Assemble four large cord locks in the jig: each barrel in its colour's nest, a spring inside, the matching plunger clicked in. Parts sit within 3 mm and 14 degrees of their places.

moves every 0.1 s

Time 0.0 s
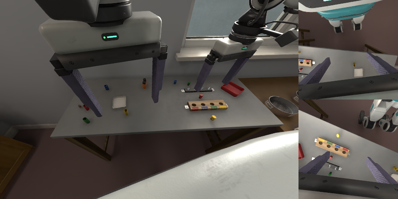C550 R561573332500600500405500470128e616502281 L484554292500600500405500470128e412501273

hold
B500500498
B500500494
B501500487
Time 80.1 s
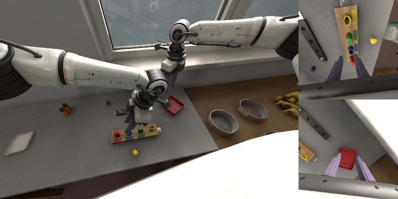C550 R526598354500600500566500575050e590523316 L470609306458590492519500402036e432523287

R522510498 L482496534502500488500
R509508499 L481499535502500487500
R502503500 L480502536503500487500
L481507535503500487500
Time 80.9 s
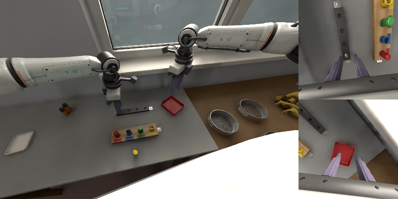C550 R531601353500600500566500575050e595525314 L456615331492600498519500402036e408533281

L498517504502500494500
L500509501501500497500
hold
L500500500
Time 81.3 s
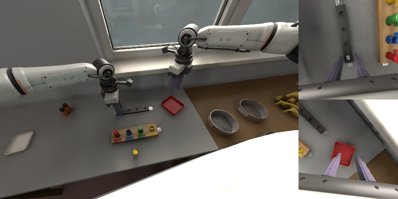C550 R531601353500600500566500575050e595525314 L455621333500600500519500402036e405536280

hold
L500500500500500500472
hold
hold
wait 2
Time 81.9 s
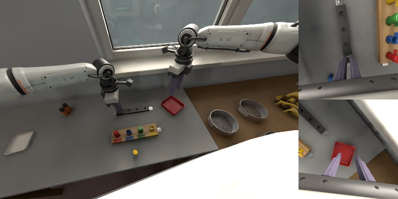C550 R531601353500600500566500575050e595525314 L455621333500600500519500402010e405536280

hold
L500499500
L500490500
L501480499
L504472494
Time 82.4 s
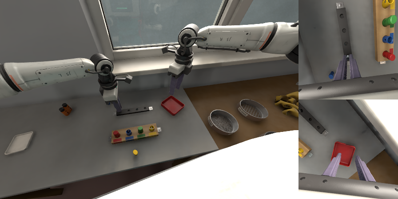C550 R531601353500600500566500575050e595525314 L456615333500600500519500402010e404534280

L507470486e497478496
L514475475e494481494
L519484464e494485494
L521493459e496490496
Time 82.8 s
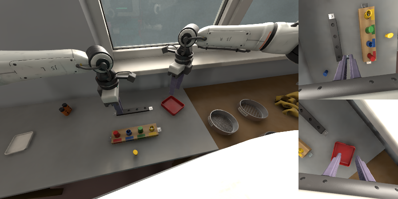C550 R531601353500600500566500575050e595525314 L461606322500600500519500402010e402526278

L521498459
L521502462
L519504465
L514507474
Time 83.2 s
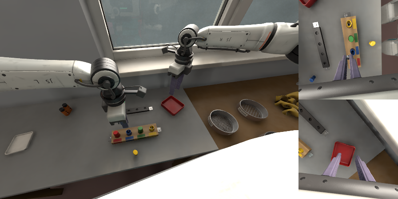C550 R531601353500600500566500575050e595525314 L470607305500600500519500402010e402524277

L509509484
L504507492
hold
L500500500
hold
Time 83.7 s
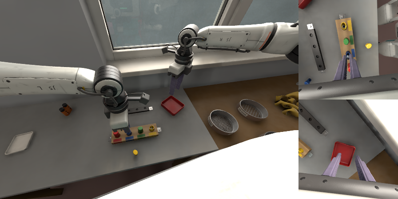C550 R531601353500600500566500575050e595525314 L473609301500600500519500402010e403525278

L500500500
L500503500
L500507499
L500508500
L500508500
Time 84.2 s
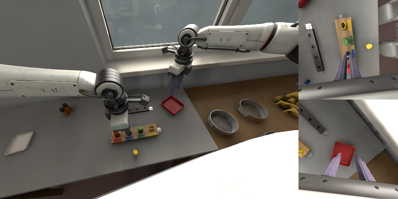C550 R531601353500600500566500575050e595525314 L473611301500600500519500402010e403526278

L500508500
L500507500
L500504500
hold
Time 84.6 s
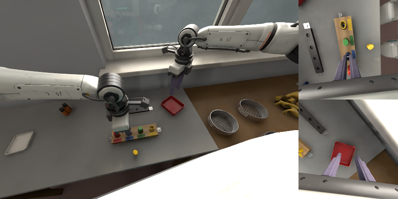C550 R531601353500600500566500575050e595525314 L473614301500600500519500402010e403528279

hold
L500500500500500500540
hold
hold
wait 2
